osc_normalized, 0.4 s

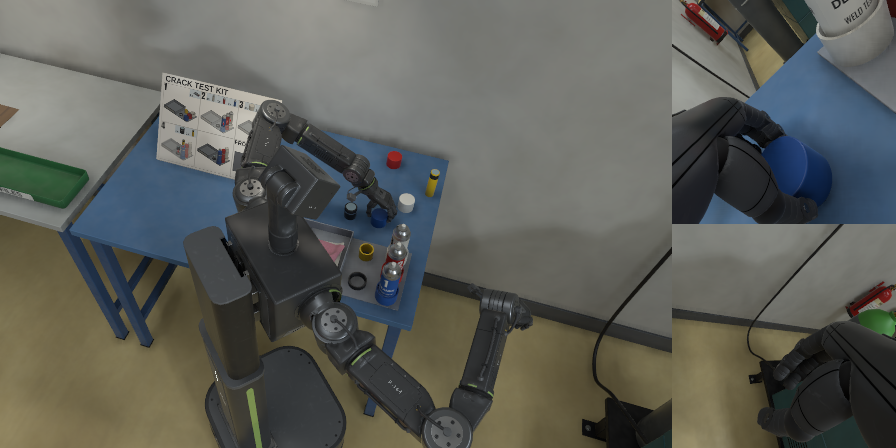R 480 -348 213, 1 0 -100, 100 0 1, 27, tips 13 20 104, 17 59 105, 3 59 105, -10 59 102, -23 61 92. L 493 196 30, 0 0 -100, -69 72 0, 50, tips 13 -7 104, 18 -71 106, 3 -70 105, -11 -64 102, -23 -70 92. Base. Camera -258 -655 1356, 36 52 -78, 86 -50 6

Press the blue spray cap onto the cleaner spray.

[0.000, 0.000, 0.000, 0.000, 0.000, 0.000, 0.33, 0.000, 0.000, 0.000, 0.000, 0.000, 0.000, 0.000, 0.000, 0.000, 0.000, 0.000, 0.000, 0.000, 0.000, 0.000, 0.000, 0.000, 0.000, 0.000, 0.000, 0.000, 0.20, 0.006, -0.104, -0.013, 0.000, 0.033, -0.006, 0.007, 0.028, -0.006, 0.000, -0.016, 0.000, 0.000, 0.009, 0.001, 0.000, 0.000, 0.000]
